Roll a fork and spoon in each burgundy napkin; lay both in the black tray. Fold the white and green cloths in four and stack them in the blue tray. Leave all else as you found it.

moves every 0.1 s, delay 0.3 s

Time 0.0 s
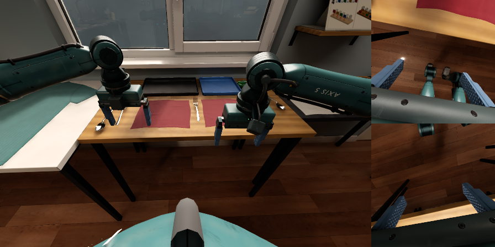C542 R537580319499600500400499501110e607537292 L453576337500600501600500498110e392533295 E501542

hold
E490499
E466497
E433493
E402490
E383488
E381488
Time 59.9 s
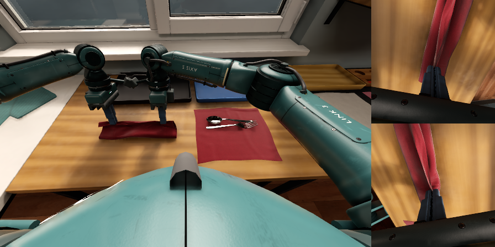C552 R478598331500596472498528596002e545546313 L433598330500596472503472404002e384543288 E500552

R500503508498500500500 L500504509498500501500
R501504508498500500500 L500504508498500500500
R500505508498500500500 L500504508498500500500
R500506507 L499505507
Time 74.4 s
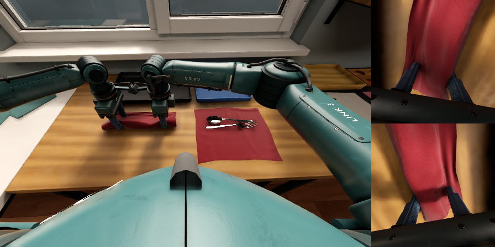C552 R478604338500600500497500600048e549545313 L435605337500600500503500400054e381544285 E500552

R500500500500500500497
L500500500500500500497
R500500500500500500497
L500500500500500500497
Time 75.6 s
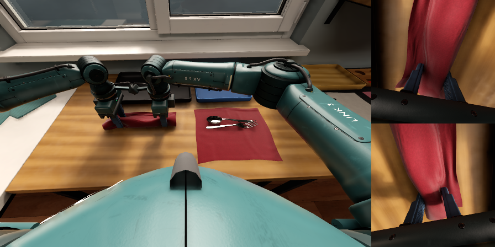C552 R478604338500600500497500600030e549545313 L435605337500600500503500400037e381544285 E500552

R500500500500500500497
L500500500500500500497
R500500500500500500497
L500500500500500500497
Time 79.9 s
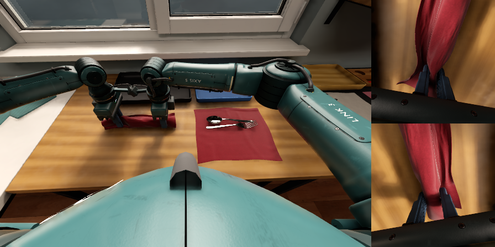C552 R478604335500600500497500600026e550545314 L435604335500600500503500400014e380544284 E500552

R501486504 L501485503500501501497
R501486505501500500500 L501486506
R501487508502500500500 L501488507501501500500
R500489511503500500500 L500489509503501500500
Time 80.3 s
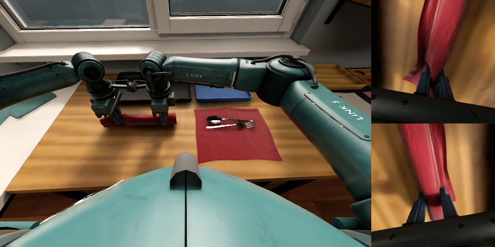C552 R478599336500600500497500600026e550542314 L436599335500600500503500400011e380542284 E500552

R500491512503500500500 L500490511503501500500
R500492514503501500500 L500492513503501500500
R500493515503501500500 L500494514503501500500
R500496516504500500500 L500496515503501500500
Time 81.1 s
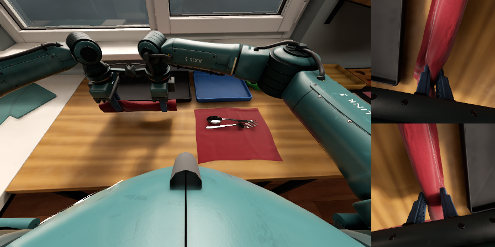C552 R479592347500600508498492600026e548537314 L436592345500600507503507400010e383540288 E500552

R500499513502500500500 L500499513503500499497
R500499510502500500500 L500500509503500500507
R500500506 L500500507
R500500503501500500500
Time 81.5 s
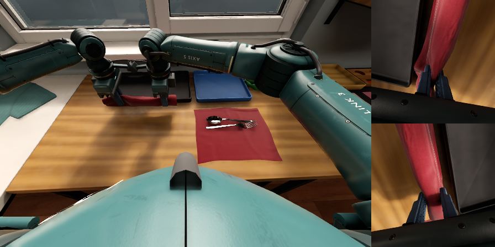C552 R479591353500599512498488599026e546537314 L436592352500599512503512401010e385540290 E500552

hold
hold
hold
hold
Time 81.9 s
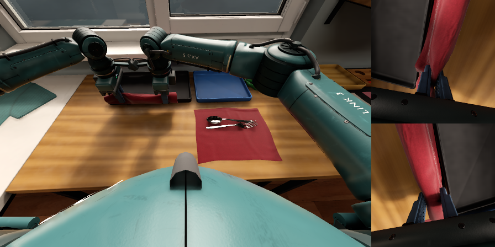C552 R479591356500599514498486599026e546537314 L436592354500599514503514401010e386540291 E500552

hold
hold
hold
hold
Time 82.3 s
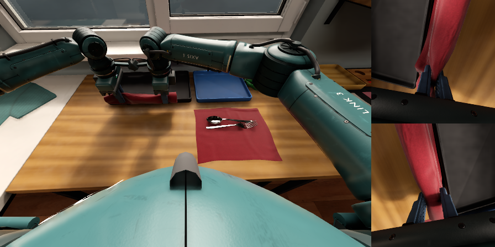C552 R479591355500599514498486599026e546537314 L436592354500599514503514401010e386540291 E500552

hold
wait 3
R500501502 L500500502
R501501504501500500500 L501501504501500500500
R501502506 L502502507502500500500
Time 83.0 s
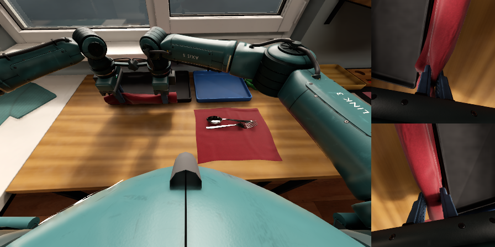C552 R479591355500599514498486599026e546537314 L436592354500599514503514401010e386540291 E500552

R502502508502500500500 L502502509502500500500
R502504511503499500500 L502503511502500500500
R503504513503499500500 L502504512503500500500
R502504513503500500500 L502504514504500500500
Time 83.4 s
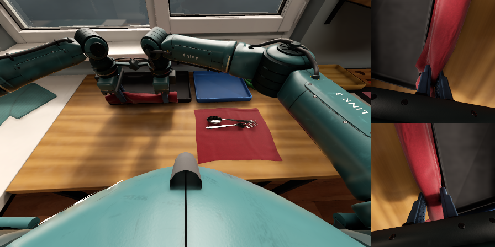C552 R479592358500599516498484599026e545537314 L437592357500599515503515401010e387541292 E500552

R502504514503500500500 L502504514504500500500
R501503514504500500500 L501503514504500500500
R501503514504500500500 L501502514504500499500
R500502513505500500500 L501502514505500500500
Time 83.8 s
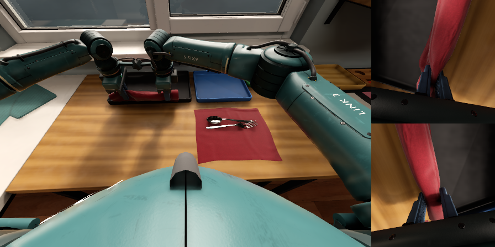C552 R480594365500598521497479598026e544538313 L438594364499598521503521402010e389542294 E500552

R500502513505500500500 L501502513506500500500
R500502513505500500500 L500502513506500500500
R500503513506500500500 L500502513505500500500
R500504512506500500500 L500504512505500500500
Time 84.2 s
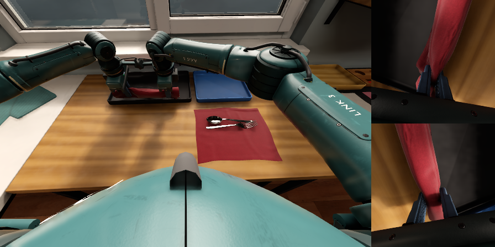C552 R480595370500596527497473596026e543538313 L438595369500596527503527404010e391543295 E500552

R500505512505500500500 L500505512505500500500
R500506512505500500500 L500506512505500500500e502502501
R500506512505500500500 L500507512505500500500e502502501
R499506512505500500500 L500507512505500500500e502503501
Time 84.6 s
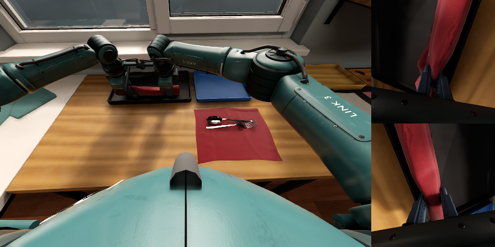C552 R480597376500594535497465594026e541539313 L438597375500594535503535406010e392544296 E500552

R500507513505500500500 L500506513505500500500e503503502
R500506513504500500500 L500505513504500500500
R500505513504500500500 L500505512504500500500
R500504511503500500500 L500504511504500500500
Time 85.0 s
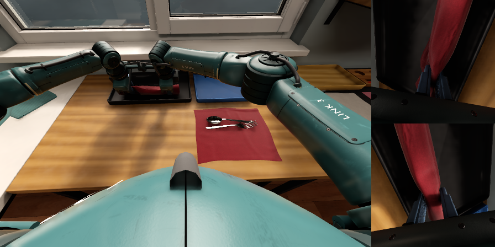C552 R481600381500591542497458591026e539541312 L438600380500591542503542409010e393545297 E500552

R500503509502500500500 L500503509
R500503507502500500500 L500502507502500500500
R500502504 L500502505
R500501502501500500500
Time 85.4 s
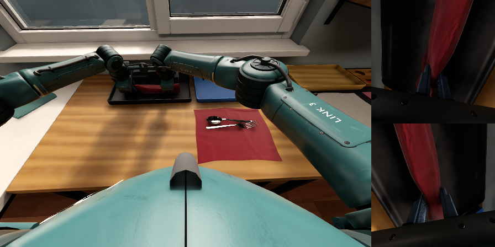C552 R481602386500589546497454589026e536543311 L438602385499589546503546411010e395547298 E500552

hold
L501501500
hold
hold
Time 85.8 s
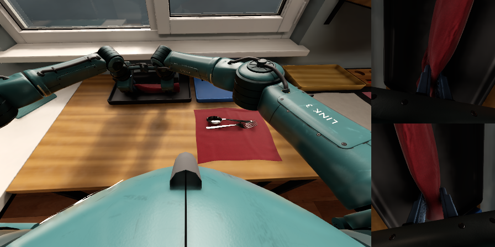C552 R480602387500588547497453588026e535543311 L438602386500588547503547412010e396547298 E500552

R500499499500500500519 L500499499500500500528
R500497498 L500497498
R500497497 L500495498
R500497497 L500495498
hold
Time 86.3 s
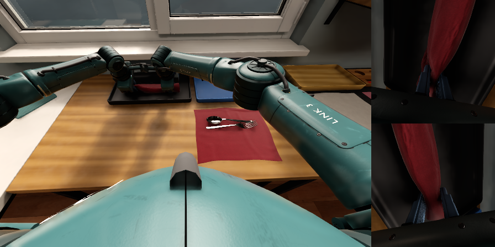C552 R480601387500588547497453588037e536543311 L438602386499588547503547412020e395547298 E500552

L500499499
hold
hold
R500495498 L499496498499500500500
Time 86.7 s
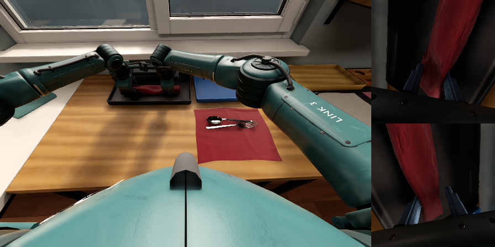C552 R481600386500588547497453588045e537542312 L438601385500588547503547412038e395547298 E500552

R500491495499500500500 L499492496
R500486493 L500486493499500500500
R500483491499500500500 L500483491
R501479489498500500500 L501479489498500500500
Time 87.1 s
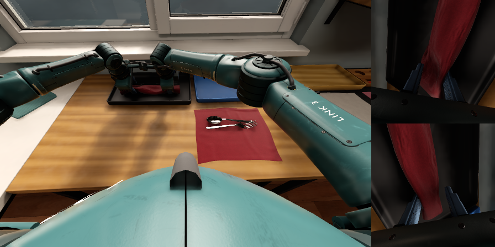C552 R480598385500588547497453588045e538541312 L438599384500589546503546411038e394546298 E500552

R505477487497500500500 L504478487497500500500
R514481485496500500500 L512481485496500500500
R523488484494500500500 L522487484494500500500
R530494484492500500500 L529492484492500500500e513490511
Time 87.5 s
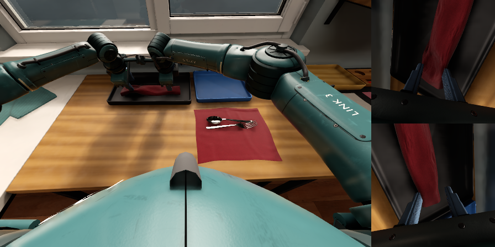C552 R481589380500590544497456590045e543536313 L439590379500590544503544410038e392542296 E500552

R534496484492500500500 L532495484492500500500e517492513
R536497484492500500500 L534496485492500500500
R535497484492501500500 L535497485492500500500
R535501486492501500500 L534501486492500500500
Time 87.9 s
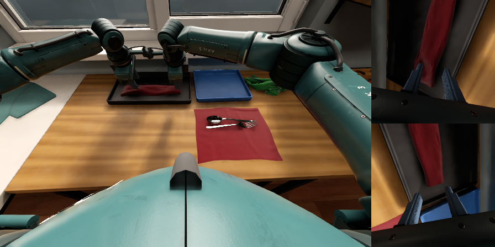C552 R494585373500594535497465594045e558532314 L450585372500594535503535406038e397538300 E500552

R536502488493500500500 L535502488494500500500
R537504489494500500500 L536504490495500500500
R537506490495500500500 L535506491495500500500
R536507491495500500500 L535507491495500500500
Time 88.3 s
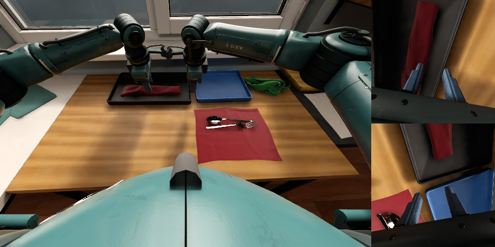C552 R509585367500597525497475597045e573532312 L466585366500597524503524403038e407538306 E500552

R536507492495500500500 L536506491496500500500e529500510
R537506492495500499500 L536506491496500500500e528498508
R537506491495500499500 L535506491495500500500
R536506491495500500500 L535506491495500500500
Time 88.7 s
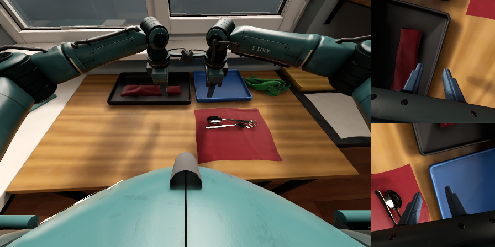C552 R526588363499598518497482598045e586534308 L482588362500599517503517401038e420539311 E500552

R536507492495500500500 L536506491496501500500
R537506492495500500500 L536506491496500500500
R537506491495500500500 L535506491496500500500
R534506492495500500500 L533505491496500500500
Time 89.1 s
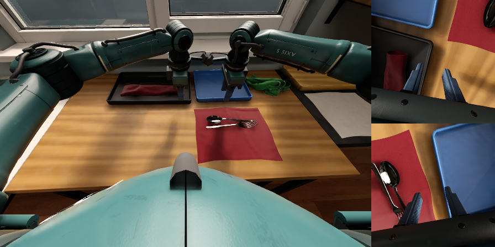C552 R542590359500599510497489599045e597535302 L498590358500600510502510401038e434539314 E500552

R530505493496500500500 L530505492496500499500
R525504494497500500500 L525504494497500499500
R521503495497500500500 L520503495498500500500
R516503496 L515502496498500500500
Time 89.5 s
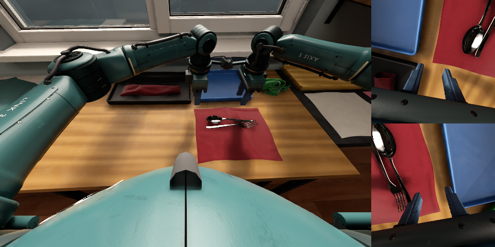C552 R557593356499600504497496600045e606536296 L512593354500600503503503400038e448541314 E500552

R511502498498500499500 L510502498
R506501499 L505501499
hold
hold
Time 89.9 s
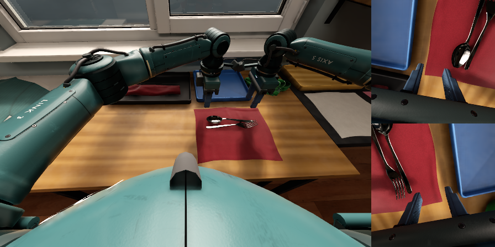C552 R564594354500600500497500600045e609537293 L519594353500600500503500400038e455542313 E500552

L500500500
R499501500500500500484 L500501500500500500492
R499504499 L500504499
R500507497 L500508498
R501510496 L500511497
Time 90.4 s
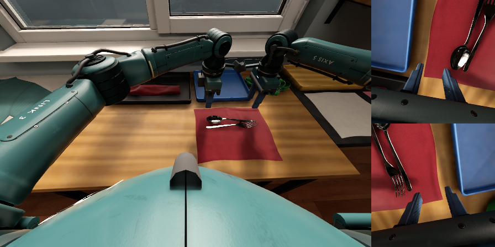C552 R565594354500600500497500600045e609537293 L520594352500600500503500400038e456542313 E500552

R500512496 L500513497e499503500
R500513497 L500514498
R500513497 L500514498
R500513498 L500512499
